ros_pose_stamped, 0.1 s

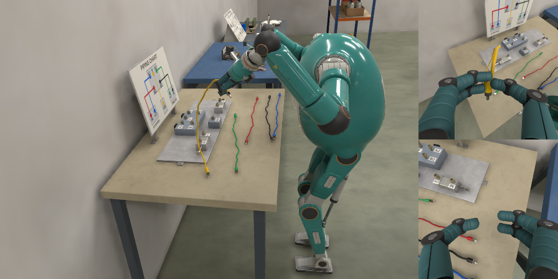R 428 -359 1024, 55 19 -81, 34 -94 1, 28, tips 0 -23 130, 12 22 131, -12 22 131. L 383 491 1216, 62 -38 -69, -53 -85 -1, 1, tips 0 12 130, 12 -2 132, -12 -11 131. Base. Camera 179 1526 1604, 22 -85 -48, -97 -21 -8
right_pose: {position: {x: 0.4283, y: -0.3593, z: 1.0238}, orientation: {x: -0.938, y: -0.165, z: -0.301, w: 0.049}}
right_gripper: {position: 0.0281}
right_thumb: {thumb_x: 0.0000, thumb_y: -0.0231, thumb_z: 0.1296}
right_index: {index_x: 0.0115, index_y: 0.0224, index_z: 0.1307}
right_middle: {middle_x: -0.0115, middle_y: 0.0220, middle_z: 0.1306}
left_pose: {position: {x: 0.3832, y: 0.4908, z: 1.2158}, orientation: {x: 0.883, y: -0.256, z: 0.379, w: 0.106}}
left_gripper: {position: 0.0008}
left_thumb: {thumb_x: 0.0000, thumb_y: 0.0116, thumb_z: 0.1298}
left_index: {index_x: 0.0115, index_y: -0.0015, index_z: 0.1319}
left_middle: {middle_x: -0.0115, middle_y: -0.0112, middle_z: 0.1312}
base: {forward: 0.0000, left: 0.0000, turn_left: 0.000}

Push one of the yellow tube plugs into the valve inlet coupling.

right_pose: {position: {x: 0.4282, y: -0.3596, z: 1.0238}, orientation: {x: -0.938, y: -0.165, z: -0.301, w: 0.050}}
right_gripper: {position: 0.0282}
right_thumb: {thumb_x: 0.0000, thumb_y: -0.0236, thumb_z: 0.1297}
right_index: {index_x: 0.0115, index_y: 0.0227, index_z: 0.1304}
right_middle: {middle_x: -0.0115, middle_y: 0.0227, middle_z: 0.1304}
left_pose: {position: {x: 0.3833, y: 0.4482, z: 1.2086}, orientation: {x: 0.869, y: -0.274, z: 0.394, w: 0.124}}
left_gripper: {position: 0.0000}
left_thumb: {thumb_x: 0.0000, thumb_y: -0.0104, thumb_z: 0.1118}
left_index: {index_x: 0.0115, index_y: 0.0175, index_z: 0.1160}
left_middle: {middle_x: -0.0115, middle_y: 0.0098, middle_z: 0.1173}
base: {forward: -0.0001, left: -0.0001, turn_left: 0.000}
